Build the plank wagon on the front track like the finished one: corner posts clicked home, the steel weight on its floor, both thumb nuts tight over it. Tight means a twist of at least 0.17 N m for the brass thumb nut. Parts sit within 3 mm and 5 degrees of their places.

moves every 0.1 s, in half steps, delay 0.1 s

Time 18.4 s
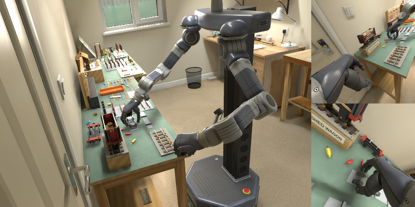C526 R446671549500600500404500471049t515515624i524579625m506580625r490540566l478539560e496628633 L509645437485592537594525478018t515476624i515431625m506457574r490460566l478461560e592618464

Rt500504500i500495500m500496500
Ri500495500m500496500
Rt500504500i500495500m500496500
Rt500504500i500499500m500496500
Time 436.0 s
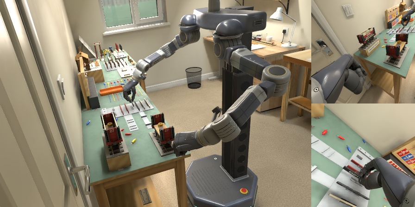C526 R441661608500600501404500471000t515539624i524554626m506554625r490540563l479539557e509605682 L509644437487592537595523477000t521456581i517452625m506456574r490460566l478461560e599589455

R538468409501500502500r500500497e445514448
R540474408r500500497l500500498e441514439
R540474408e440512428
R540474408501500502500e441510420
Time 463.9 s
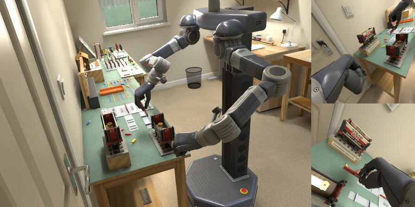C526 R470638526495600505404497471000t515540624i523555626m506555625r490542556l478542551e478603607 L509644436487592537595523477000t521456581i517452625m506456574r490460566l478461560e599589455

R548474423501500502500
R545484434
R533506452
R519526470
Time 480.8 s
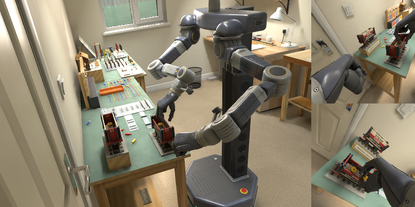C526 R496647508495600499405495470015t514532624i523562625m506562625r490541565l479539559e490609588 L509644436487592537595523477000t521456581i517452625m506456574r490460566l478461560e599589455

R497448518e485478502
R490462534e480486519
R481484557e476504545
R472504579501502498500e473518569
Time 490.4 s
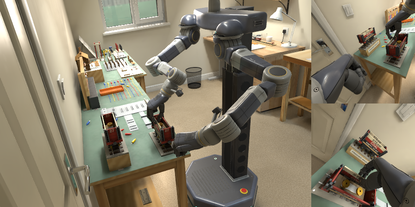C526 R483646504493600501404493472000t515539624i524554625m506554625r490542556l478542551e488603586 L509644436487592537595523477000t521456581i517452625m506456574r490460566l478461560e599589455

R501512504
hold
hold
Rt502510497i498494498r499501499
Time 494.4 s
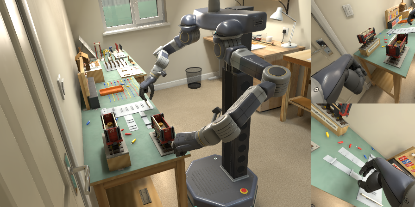C526 R470652588498600500404498471016t515532624i523562626m507563626r490540566l478539560e498608672 L509644436487592537595523477000t521456581i517452625m506456574r490460566l478461560e599589455

R483520606499500498500e590446583
R486520604
R485522598501500498500
R487530578
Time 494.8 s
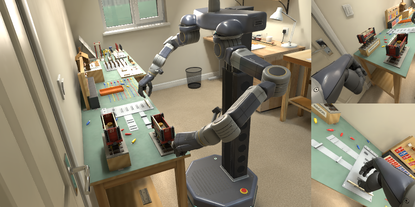C526 R466657611499600500404499471016t515532624i523562626m507563626r490540566l478539560e518597690 L509644437487592537595523477000t521456581i517452625m506456574r490460566l478461560e599589455

R493544552501500498500
R495548530
R498542512
R501526502
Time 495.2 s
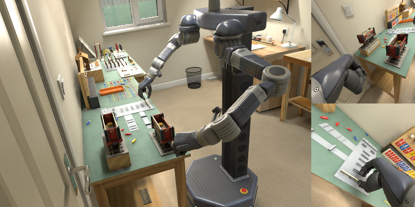C526 R465666621500600501404500471016t515532624i523562626m507563626r490540566l478539560e528593694 L509644437487592537595523477000t521456581i517452625m506456574r490460566l478461560e598589455

R502510501
hold
hold
R501512502
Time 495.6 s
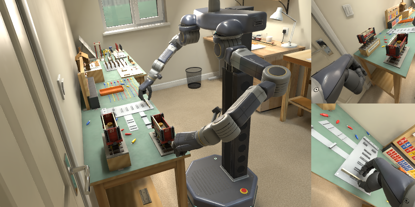C526 R465669621500600501404500471016t515532624i523562626m507563626r490540566l478539560e529596694 L509644437487592537595523477000t521456581i517452625m506456574r490460566l478461560e598589455

R501524502498502501500
R502526501
R502520501500500500500e497510495
R502512501e492502498
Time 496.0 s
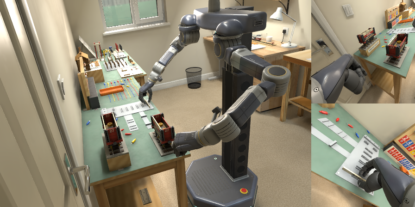C526 R465673621500600500404500472016t515532624i523562626m507563626r490540566l478539560e530599693 L509644437487592537595523477000t521456581i517452625m506456574r490460566l478461560e598589455

hold
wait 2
Rt500504501i500495500m500494500
hold
Rt500505500i500494500m500494500
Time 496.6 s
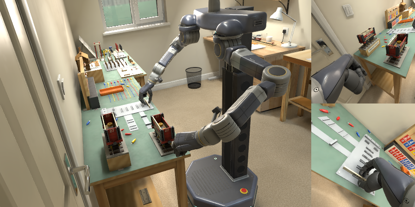C526 R465674620500600500404500471014t515532624i524562626m507562626r490540566l478539560e530599693 L509644437487592537595523477000t521456581i517452625m506456574r490460566l478461560e599589455

Rt500506500i500494500m500494500
Rt500506500i500494500m500494500
Rt500505500i500494500m500499500
R501490502t500503499i500497499m499497498
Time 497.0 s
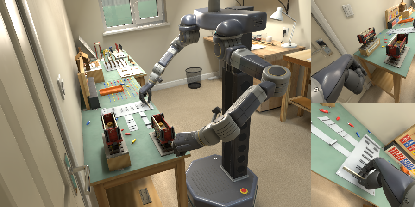C526 R465674620500600500404500471002t515538625i524555626m507555627r490540566l478539560e530599693 L509644437487592537595523477000t521456581i517452625m506456574r490460566l478461560e599589455

R502472501t501508497i499496498m499495497r500500499l501501499
R505456491t501511496i498494497m499494497r500500497l501500497
R509446476t502514495i499498498
R514446452t502517494i499496498m500493497r500500497l501500497
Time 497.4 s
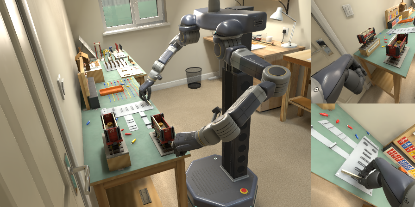C526 R465669620500600500404500471000t514537625i523551626m506554625r490540565l479539559e529597694 L509644437487592537595523477000t521456581i517452625m506456574r490460566l478461560e599589455

R522456425502500501500t502516495r500500497l501501497
R527464410501500502500e431550452
R529468404501500502500r500500497l500500498e421554437
R527468402r500501497l500500498e415556420
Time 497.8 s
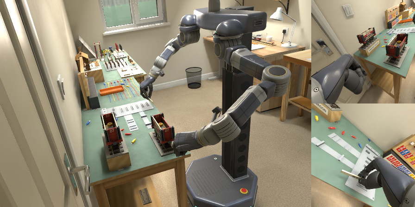C526 R469659605499600501404499471000t514538625i523550626m507553625r490540561l479540555e518602688 L509644437487592537595523477000t521456581i517452625m506456574r490460566l478461560e598589455

R527468402501500502500e414554405
R529468404t503516495r500501497l500501498e419548392
R529466404501500502500e427540382
R529466404e434528372
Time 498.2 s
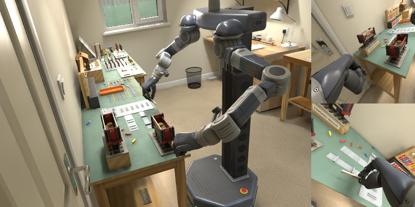C526 R475652583498600501404498471000t514538625i523550626m507553626r490541558l479540553e500614668 L509644437487592537595523477000t521456581i517452625m506456574r490460566l478461560e599589455

R531468403502498501500r500501499l500501499e441516368
R531470403502498501500e450504366
R529468402501500502500e462492368
R529466402i499497498r500501499e474484371
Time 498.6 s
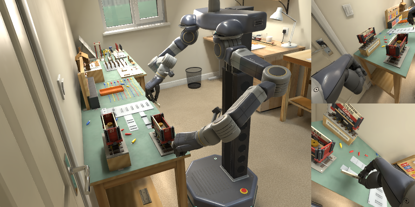C526 R481645561497600503404498471000t514538625i523550626m507553626r490542557l478541551e487618639 L509644436487592537595523477000t521456581i517452625m506456574r490460566l478461560e599589455

R531466403501498502500e483476376
R531466403e492470381
R531466403e502466388
R531468405499500502500e511464393
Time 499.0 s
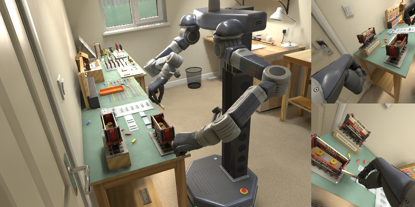C526 R487637539496600505404497471000t514538625i523550626m507553626r490542556l478541551e483613612 L509644436487592537595523477000t521456581i517452625m506456574r490460566l478461560e599589455

R529468404e518460399
R526474412499498502500
R525486424499498502500
R520508441
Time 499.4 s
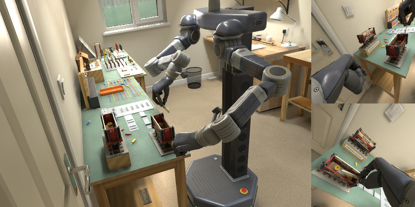C526 R492631518495600506404497471000t514538625i523550626m507553626r490542556l478541551e487605590 L509644436487592537595523477000t521456581i517452625m506456574r490460566l478461560e599589455

R511534462499500502500
R508546481
R504540495
R501526502e501506504
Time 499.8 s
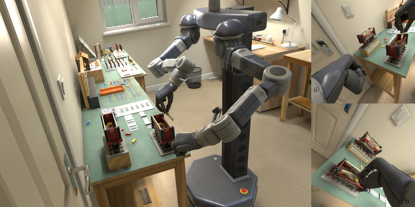C526 R495637508494600506404496471000t514538625i523550626m507553626r490542556l478541551e492605582 L509644436487592537595523477000t521456581i517452625m506456574r490460566l478461560e599589455

R501512504
hold
R501498502t504516494m499494498r499501500
hold
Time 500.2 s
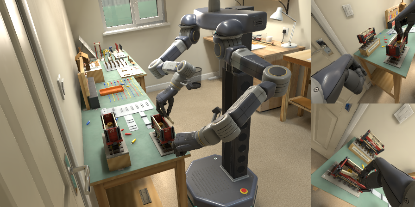C526 R495641508494600506404496471000t514538625i523550626m507553626r490542556l478541551e492606583 L509644436487592537595523477000t521456581i517452625m506456574r490460566l478461560e599589455

R501498502498502499500
R499500502498506499500
R499502502496508499500
R501502502496510499500
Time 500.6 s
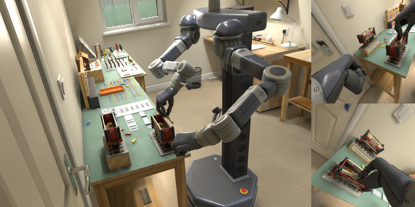C526 R495641508494600505404496473000t515538625i523551626m506553626r490543556l478541551e492606583 L509644436487592537595523477000t521456581i517452625m506456574r490460566l478461560e599589455

R501502502497510497500
R501502502497510497500
R501502504496510499500
R499502504496508499500
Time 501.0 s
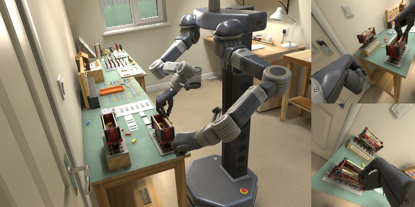C526 R495641508497600503402497480000t515538625i523551626m506553626r489543556l478541551e493607583 L509644436487592537595523477000t521456581i517452625m506456574r490460566l478461560e599589455

R499504502498506499500
R501508502
R504508501
R502506499498500499500
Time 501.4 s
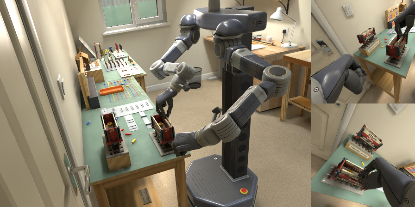C526 R495643508497600502401497485000t515538625i523551626m506553626r489543556l478541551e494608582 L509644436487592537595523477000t521456581i517452625m506456574r490460566l478461560e599589455

R502504499496500499500
R502504501494500498500
R501506502492500498500
R501506504490500497500
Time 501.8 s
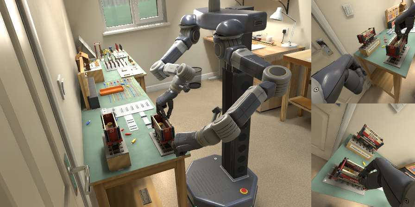C526 R495644507498600499401498485000t515538625i523551626m506553626r489543556l478541551e494609583 L509644436487592537595523477000t521456581i517452625m506456574r490460566l478461560e599589455

R501506504
R501504504
R501502504
hold
